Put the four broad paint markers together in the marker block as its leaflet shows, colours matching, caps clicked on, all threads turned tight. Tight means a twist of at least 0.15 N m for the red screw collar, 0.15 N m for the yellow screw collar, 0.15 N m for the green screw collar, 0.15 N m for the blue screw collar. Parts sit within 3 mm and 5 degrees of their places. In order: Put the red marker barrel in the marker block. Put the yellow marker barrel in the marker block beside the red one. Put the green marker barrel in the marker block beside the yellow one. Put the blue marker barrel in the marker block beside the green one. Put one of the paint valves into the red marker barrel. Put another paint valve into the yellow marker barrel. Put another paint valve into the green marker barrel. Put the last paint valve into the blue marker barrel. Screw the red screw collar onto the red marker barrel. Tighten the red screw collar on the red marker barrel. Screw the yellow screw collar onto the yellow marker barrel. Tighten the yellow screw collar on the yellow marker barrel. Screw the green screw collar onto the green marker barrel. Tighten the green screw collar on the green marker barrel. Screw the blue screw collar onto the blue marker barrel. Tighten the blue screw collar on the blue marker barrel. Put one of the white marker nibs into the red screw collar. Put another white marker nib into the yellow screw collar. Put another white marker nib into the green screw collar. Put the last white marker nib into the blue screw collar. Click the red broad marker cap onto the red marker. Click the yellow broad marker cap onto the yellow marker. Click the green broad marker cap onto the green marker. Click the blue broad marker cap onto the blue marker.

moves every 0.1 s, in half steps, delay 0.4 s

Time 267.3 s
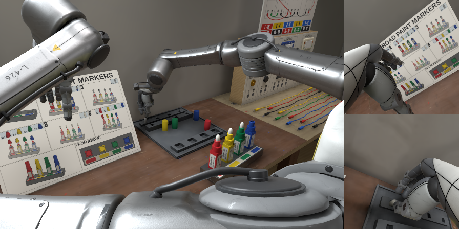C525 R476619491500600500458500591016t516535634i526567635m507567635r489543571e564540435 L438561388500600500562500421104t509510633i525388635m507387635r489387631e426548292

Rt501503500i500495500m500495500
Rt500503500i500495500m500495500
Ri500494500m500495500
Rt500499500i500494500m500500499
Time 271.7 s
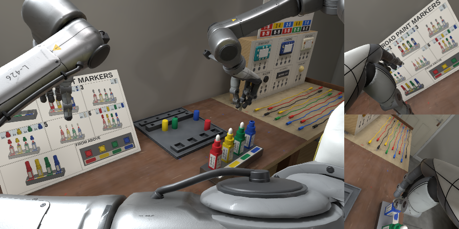C525 R567583444502600503592497538003t517540634i525558635m507559635r489547560e616494437 L438561388500600500562500421104t509510633i525388635m507387635r489387631e426549292

Rt498506498
Rt498507498
R503498497t498507498r500499501
R503500501497500499500t498507498
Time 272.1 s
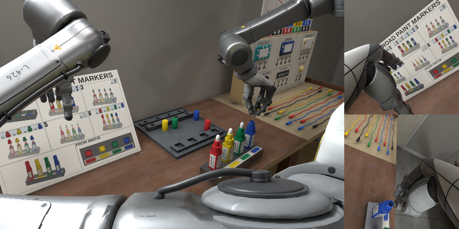C525 R571587442503600502595497531002t517540634i525558635m506559635r489547560e618496438 L439561388500600500562500421104t509510633i525388635m507387635r489387631e426549292

R500504506493500498500t498507498
R498508507493500498500t498507498
R501512502496500499500t497507498i500499500
R501510497t497507498
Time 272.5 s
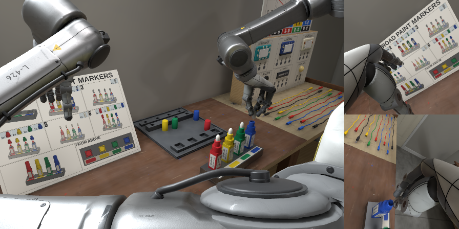C525 R571587442503600501595497531003t517540634i526558635m506559636r489546561e618496438 L439561388500600500562500421104t509510633i525388635m507387635r489387631e426549292

Rt497507498
R501500497t497507497
Rt497507497i499498499
Rt497507497
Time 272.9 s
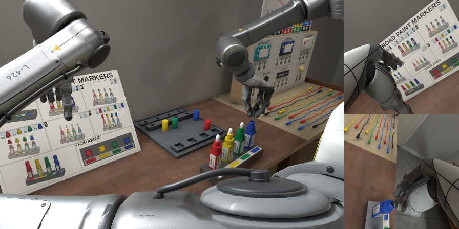C525 R571589443504600497595497531003t517540634i526559635m506559636r489546561e618498439 L438561388500600500562500421104t509510633i525388635m507387635r489387631e426549292

Rt497507498
Rt497507498
Rt497507498
Rt497507498
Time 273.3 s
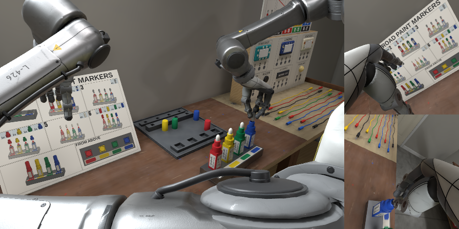C525 R571589443504600497595497531003t517540634i526558635m506559636r489546561e617498439 L438561388500600500562500421104t509510633i525388635m507387635r489387631e426549292

R500500500t497507498
Rt497507498
Rt497507498
R501498497t497507498
Rt497507498
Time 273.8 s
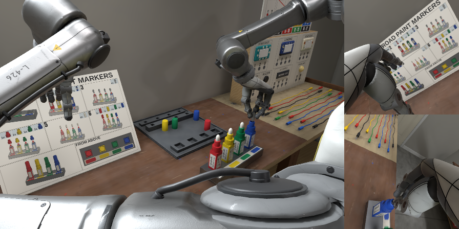C525 R571589443504600497595497531003t517540634i526558635m506559636r489546561e617498439 L438561388500600500562500421104t509510633i525388635m507387635r489387631e426549292

Rt497507498
R501500497t497507498
R501504497t497507498
R501508497t497507498
R501512497t497507498
R501514497t497507498
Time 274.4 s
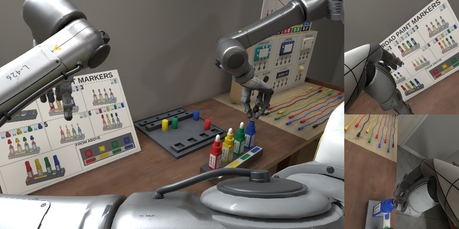C525 R571589443504600497595497531003t517540634i526558635m506559636r489546561e617498439 L438561388500600500562500421104t509510633i525388635m507387635r489387631e426549292

R504512499t497507498
R504506499t497507498
Rt497507498
Rt497508497
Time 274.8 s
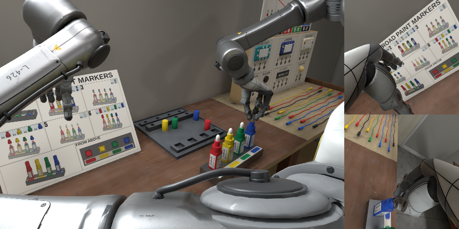C525 R571592443504600497595497531003t517540634i526558635m506559636r489546561e616499439 L438561388500600500562500421104t509510633i525388635m507387635r489387631e426549292

Rt497507498
Rt498505498i500499500m500496498
Rt499502500m500499500
Rt500499500i500501500m500501500
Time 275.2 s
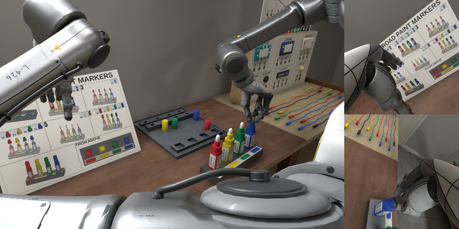C525 R571593443504600497595497531003t517540634i526558635m506559635r489546561e616500440 L439561388500600500562500421104t509510633i525388635m507387635r489387631e426549292

hold
Rt500499500i500502500m500501500
Ri500502500m500502500
Rt500497500i500503500m500504500
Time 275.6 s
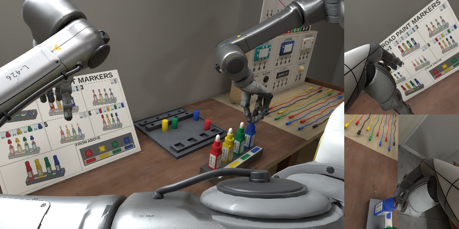C525 R571593443504600497595497531004t517539634i526558635m506559635r489546561e616500440 L438561388500600500562500421104t509510633i525388635m507387635r489387631e426549292

Rt499494499i500507500m500509500r500499503
Rt499495500m500510500r500499506
Rt500498500m500506500r500497507
R499496498i500502500m500501500r500499506
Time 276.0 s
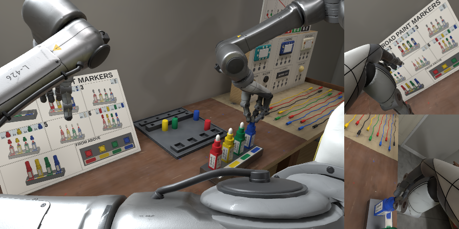C525 R571593443504600497595497531007t516537634i526560635m506561635r489546561e616500440 L438561388500600500562500421104t509510633i525388635m507387635r489387631e426549292

R500476500m500498500r500499505
R495456506t500498500i500503500m500501500
R478452530500498500500t499495500i500506500m500505500
R456462558501498502500t499492500i500509500m500508500e468490498
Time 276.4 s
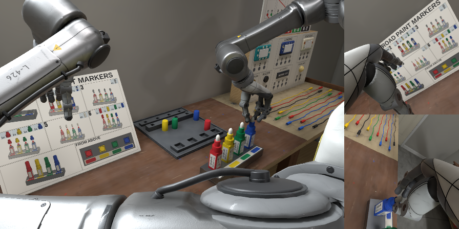C525 R571593443504600497595497531019t516533634i526567635m506570635r489543568e616500440 L439561388500600500562500421104t509510633i525388635m507387635r489387631e426549292

R441488578503496501500e447504504
R433514586503496503500e433522509
R433536586503496503500
R436544583503494503500
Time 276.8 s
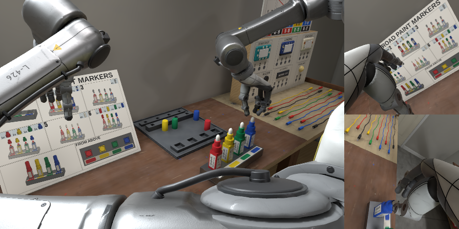C525 R566584449504600497595497532028t515529634i526573635m506573635r489543571e615497438 L439561388500600500562500421104t509510633i525388635m507387635r489387631e426549292

R441550580506494505500
R445556576
R453560563506496505500
R463560549
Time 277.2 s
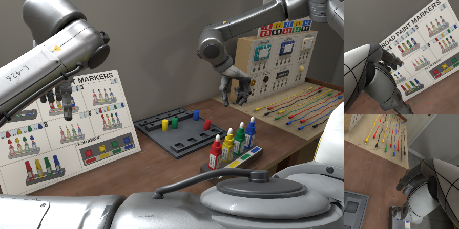C525 R552590467503600497594498534035t514525634i526577635m506577635r489543571e602503440 L438561388500600500562500421104t509510633i525388635m507387635r489387631e426549292

R478552530503496503500
R491542511
R501524502
R502508499
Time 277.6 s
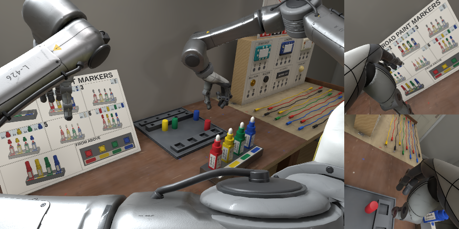C525 R543601480501600499593499536035t514525634i526577635m506577635r489543571e589515442 L438561388500600500562500421104t509510633i525388635m507387635r489387631e426549292

hold
hold
R499516498t500502500i500499500m500499500
R499532498501500502500i500501500m501500500
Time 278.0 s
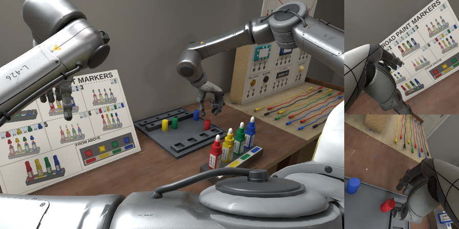C525 R540608483500600500593500538035t514525634i526577635m506577635r489543571e587519442 L439561388500600500562500421104t509510633i525388635m507387635r489387631e426549292

R502542499t501507499i500498500m500498500r500500499
R502538499t500501500i500499500m500499500r500500501
R501528497t501503500i500496500m500496500
R501518497t501505500i500493500m500493500r500500501
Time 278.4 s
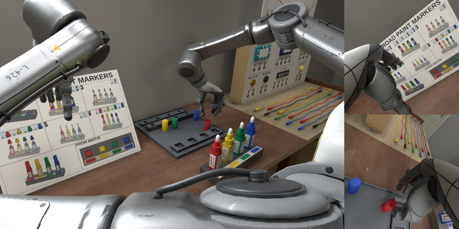C525 R540611482500600500593500538034t515526634i526576635m507576635r489543571e587521443 L438561388500600500562500421104t509510633i525388635m507387635r489387631e426549292

R501510497t501509500i500490500m500490500
R502504499t501506500m500493500
Rt500508498i499497499m500497498r500500498
Rt502519493i498494497m500493496r500500497
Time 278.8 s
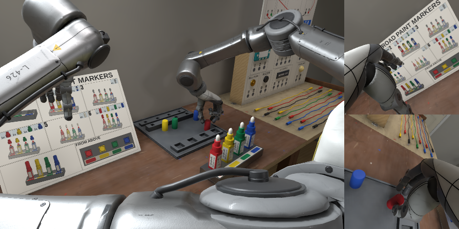C525 R540618483500600500593500538026t515530634i526573635m507572635r489543572e586525443 L438561388500600500562500421104t509510633i525388635m507387635r489387631e426549292

Rt503528489i498490496m499488494r500500497
Rt502525490i498488496r500500497
Rt502525490i498486495m499486494r500500497
Rt502524490r500500497
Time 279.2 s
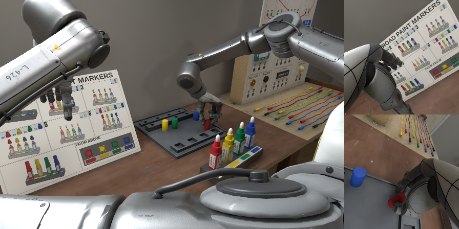C525 R540618483500600500593500538018t516534634i526568635m507568635r489543571e585525443 L438561388500600500562500421104t509510633i525388635m507387635r489387631e426549292

R503494497t502524490r500500497
R503476495t502525490r500501497
R501452491t501521492i498488496m500488495r500501497
R499430469t500516495i499491498m500490497r500501497e506452492
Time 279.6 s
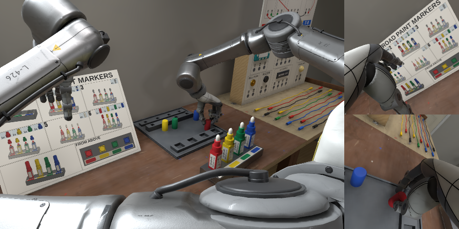C525 R540619483500600500593500538015t516537633i525568635m506568635r489544567e585525443 L438561388500600500562500421104t509510633i525388635m507387635r489387631e426549292

R499420444t500516494r500501497
R499420423t500518494i499490497m500490496
R499426410499500498500t501521492i498489496m500488495r500501499
R496434403t501524491i498487496m500487494r500502499
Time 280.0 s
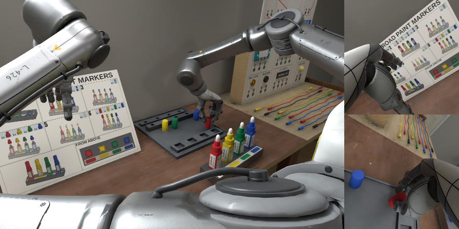C525 R540612482499600500593500538016t516537633i525568635m506568635r489544563e587519442 L438561388500600500562500421104t509510633i525388635m507387635r489387631e426549292

R494440397t501526490i498487496m500487494
R496446394499500498500t501526490
R497450392t501525489
R496452390t501525489e481464479
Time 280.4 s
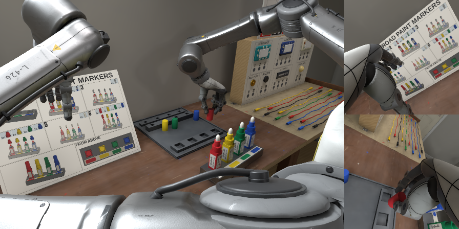C525 R539595463499600501592500538016t516536633i525568635m506568635r489546561e591506440 L438561388500600500562500421104t509510633i525388635m507387635r489387631e426549292

R496454388497500497500t501525490e476464476
R496460388t500525490
R495466391t500525490i498487495
R496476401497500499500t500525490
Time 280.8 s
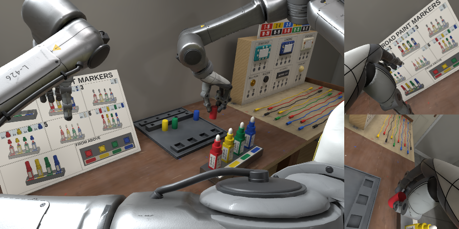C525 R538584441500600502592499538015t516536633i526568635m506568635r489547560e590497436 L438561388500600500562500421104t509510633i525388635m507387635r489387631e426549292

R498486415t500525490
R500504441t500525490
R500518468t500525490
R502518487t500525490
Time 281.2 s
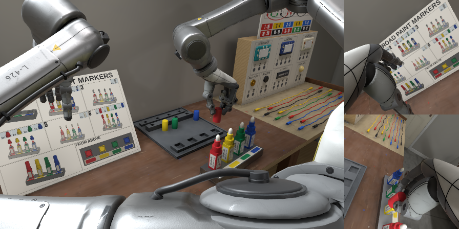C525 R537578422501600502592499539015t516536633i526567635m506568635r489547560e585491431 L438561388500600500562500421104t509510633i525388635m507387635r489387631e426549292

Rt500525490
Rt500525490
Rt500525490
R502500499t500525490
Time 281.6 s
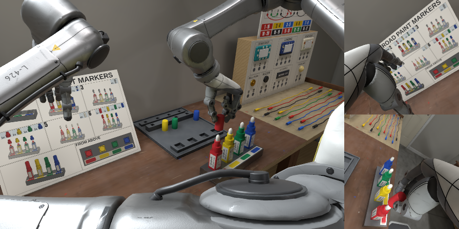C525 R537579411501600502592498539015t516536633i526567635m506568635r489547560e580492430 L438561388500600500562500421104t509510633i525388635m507387635r489387631e426549292

R502510499499498498500t500525490
R502518499499498496500t500525490
R502526499t500525490
R502526499t499525490
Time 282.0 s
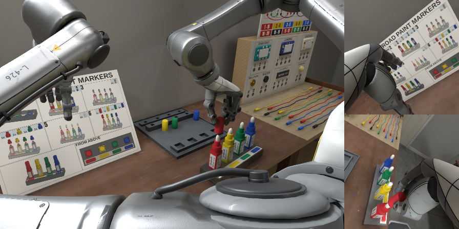C525 R537580411501600501592499539015t516536633i526567635m506568635r489547560e580492430 L438561388500600500562500421104t509510633i525388635m507387635r489387631e426549292

R504518499t499525490e487508498
R504510499t499525490e491502497
Rt499525490e494504500
Rt499525490
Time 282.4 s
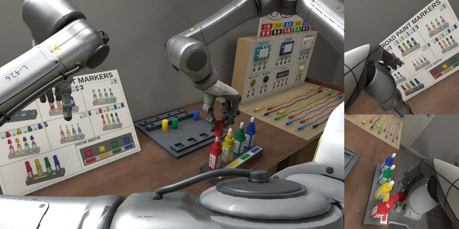C525 R536584411503600500592497540015t516536633i526567635m506568635r489547560e578496431 L438561388500600500562500421104t509510633i525388635m507387635r489387631e426549292

Rt499525490
Rt499525490
Rt499525490
Rt499525490
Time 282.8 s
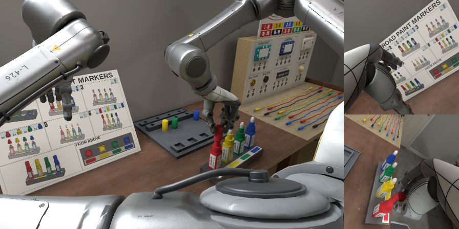C525 R537586411503600501592497540015t516536633i526567635m506568635r489547560e577496430 L438561388500600500562500421104t509510633i525388635m507387635r489387631e426548292

Rt499525490
R504498501t499525490
Rt499525490
Rt499525490
Rt499525490
Rt498525490
R504502499t498525490
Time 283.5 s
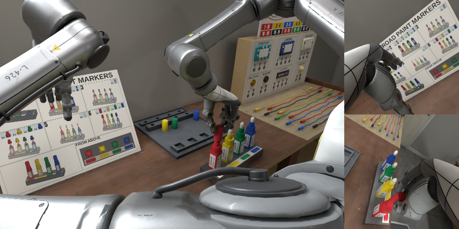C525 R537586411503600500592497540015t516536633i526567635m506568635r489547560e577496430 L438561388500600500562500421104t509510633i525388635m507387635r489387631e426548292

R504504499t498525490
R502508499t498525490
R502514499t498525490
R502518499t498525490
R504524499t498524491
R503522501t498524491
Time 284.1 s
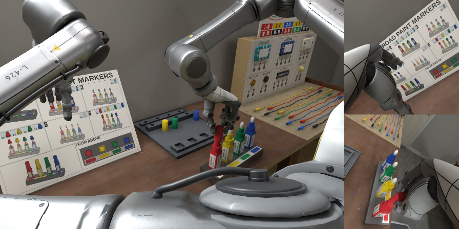C525 R537587411503600500592497540015t516536633i526567635m506568635r489547560e577496431 L438561388500600500562500421104t509510633i525388635m507387635r489387631e426548292

R504518499t498524490
R504516499t498525490
R504520499t498525490
R503520501t498525490
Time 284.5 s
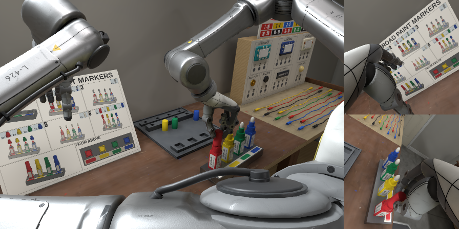C525 R537592411503600500592497540015t516536633i526567635m506567634r489547560e576499431 L438561388500600500562500421104t509510633i525388635m507387635r489387631e426548292

R503518501500500500500t503526490
R503510501t503527490
R504500501t503527490
R504492501t503527490
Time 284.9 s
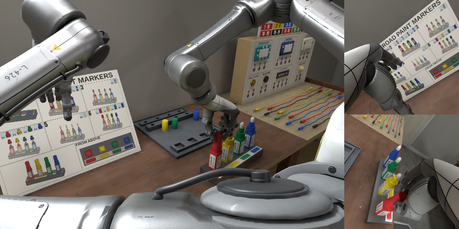C525 R537593411503600501592497540015t516536633i526567634m506567633r489547560e575500432 L438561388500600500562500421104t509510633i525388635m507387635r489387631e426548292

R504486499t503527490
R502484499t503526489
Rt502519494i498492498m500491497
R504494499t501518494m500492497
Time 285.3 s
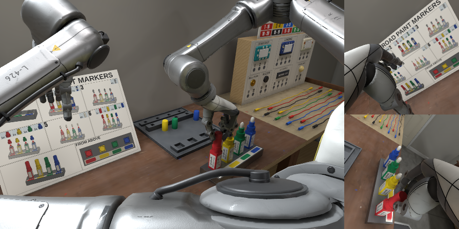C525 R537592411503600501592497540015t516536633i526567634m506567634r489547560e575500431 L438561388500600500562500421104t509510633i525388635m507387635r489387631e426549292

Rt501518494
Rt501518494
Rt501518494
R502502499t501518494
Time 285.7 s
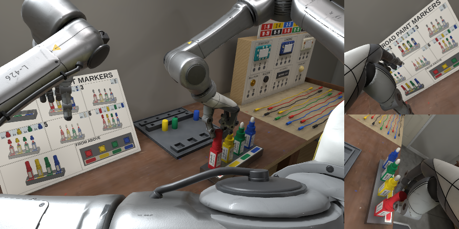C525 R537590411503600501592497540016t516536634i526568635m506568635r489547560e576499431 L438561388500600500562500421104t509510633i525388635m507387635r489387631e426548292

R502510499t501518493
R504512499t501509497i499496498m500495498
R504504499t500500501i500499500m500499500
Rt500499500i500501500m500501500
R502498499500498500500
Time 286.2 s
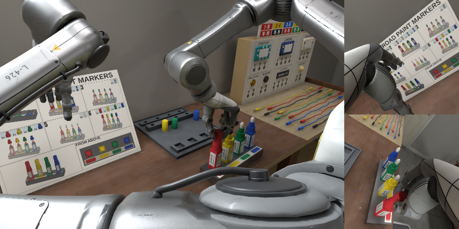C525 R537591411503600501592497540016t516536634i526568635m506568635r489547560e575499431 L438561388500600500562500421104t509510633i525388635m507387635r489387631e426548292

R502498499t500500499i500502500m500501500
R502498499500496500500m500501500
Rt499495500i500505500m500505500r500500501
R504498499500496500500t499494500m500506500r500498505
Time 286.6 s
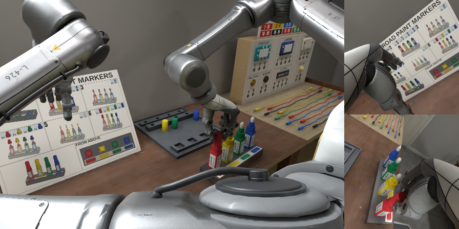C525 R537592411503600501592497540019t516533634i526569635m506569635r489547560e575500431 L438561388500600500562500421104t509510633i525388635m507387635r489387631e426548292

R502486499500496500500r500497507
R503466501m501501500r500497507
R493452517501492502500t499497500i500502500m501502500r500499506
R478448543501478502500r500499504e518470490
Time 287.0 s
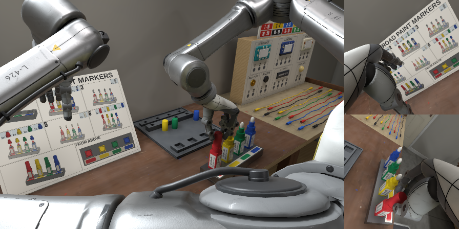C525 R537592411504600501590496543029t515529634i526574635m506574635r489546563e575499431 L438561388500600500562500421104t509510633i525388635m507387635r489387631e426548292

R463458568500466500500r500500503e512478492
R455478584500462500500e506494500
R449496592501462502500r500500501e500508506
R450510594501462502500e496516508
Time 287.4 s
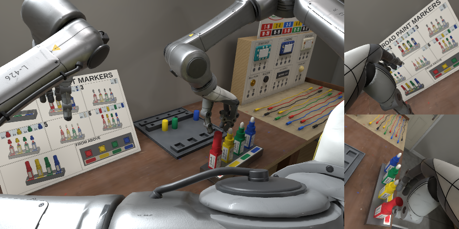C525 R533582417503600501585497552034t514525634i526576635m507576635r489544570e578494430 L438561388500600500562500421104t509510633i525388635m507387635r489387631e426549292

R450516594501462502500
R451520591503460503500
R451524591503460503500
R451530589501460504500
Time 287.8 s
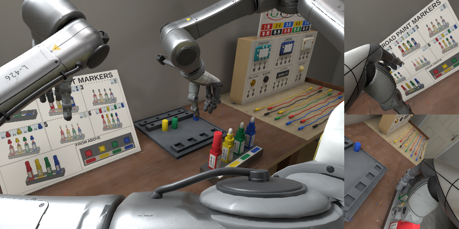C525 R522582436503600500568498573035t514525634i526576635m507577635r489543571e579494431 L438561388500600500562500421104t509510633i525388635m507387635r489387631e426548292

R451534589501462504500
R453538589501462504500
R454542586501460504500
R455546584501460504500
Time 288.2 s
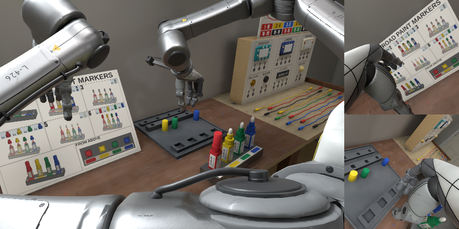C525 R511588454502600500546499589035t514525634i526576635m507577635r489543571e578500433 L438561388500600500562500421104t509510633i525388635m507387635r489387631e426548292

R460550573501464504500
R468554563501468504500
R478552543503474503500
R490546522503486503500
